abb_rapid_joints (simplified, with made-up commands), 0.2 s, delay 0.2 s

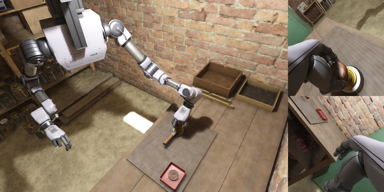R joints -46 21 132 20 -30 -24, 289 -292 138, 35 -8 -93, 82 51 26, 66, tips 15 6 125, 24 87 125, 5 87 126, -11 40 66, -27 38 59. L joints 22 26 70 61 -93 -87, 489 378 97, 0 0 -100, -16 99 0, 42, tips 16 -18 124, 23 -75 125, 5 -76 125, -12 -42 56, -28 -40 51. Torso joints 785. Base. Camera 1032 -110 982, -67 33 -66, 49 87 -8
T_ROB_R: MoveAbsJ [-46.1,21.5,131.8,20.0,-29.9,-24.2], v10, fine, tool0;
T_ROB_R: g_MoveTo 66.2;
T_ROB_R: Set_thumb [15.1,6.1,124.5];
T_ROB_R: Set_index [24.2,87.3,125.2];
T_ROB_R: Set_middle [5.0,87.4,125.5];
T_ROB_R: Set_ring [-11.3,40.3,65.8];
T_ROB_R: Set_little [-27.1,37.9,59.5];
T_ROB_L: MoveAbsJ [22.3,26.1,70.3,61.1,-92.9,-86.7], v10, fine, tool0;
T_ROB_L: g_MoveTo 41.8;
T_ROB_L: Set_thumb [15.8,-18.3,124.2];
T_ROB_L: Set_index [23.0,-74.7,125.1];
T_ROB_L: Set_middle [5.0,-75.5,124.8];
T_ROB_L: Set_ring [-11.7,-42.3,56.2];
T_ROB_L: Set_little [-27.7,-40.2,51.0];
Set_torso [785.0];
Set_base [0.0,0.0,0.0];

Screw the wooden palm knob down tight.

T_ROB_R: MoveAbsJ [-46.1,21.8,131.8,19.9,-29.9,-23.8], v10, fine, tool0;
T_ROB_R: g_MoveTo 66.3;
T_ROB_R: Set_thumb [14.6,6.4,124.5];
T_ROB_R: Set_index [24.5,87.4,125.2];
T_ROB_R: Set_ring [-11.6,40.5,65.0];
T_ROB_R: Set_little [-27.1,37.8,59.6];
T_ROB_L: MoveAbsJ [28.7,23.5,61.2,56.7,-100.7,-101.3], v200, fine, tool0;
T_ROB_L: g_MoveTo 26.9;
T_ROB_L: Set_thumb [17.7,-48.8,115.2];
T_ROB_L: Set_index [22.0,-59.5,122.0];
T_ROB_L: Set_middle [5.0,-60.6,120.6];
T_ROB_L: Set_ring [-11.6,-42.3,56.1];
T_ROB_L: Set_little [-27.4,-39.8,51.4];
Set_base [0.0,0.2,0.0];
